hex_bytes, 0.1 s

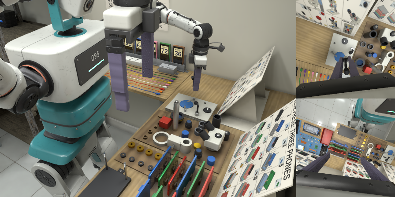R -29 247 420, 0 100 0, 33 0 94, 128. L 213 551 927, -1 100 0, -8 0 -100, 20. Base. Camera 1503, -1 55 83, 100 2 0

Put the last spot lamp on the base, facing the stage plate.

8008008008008008000008CE7568C0802801785ED5800800800
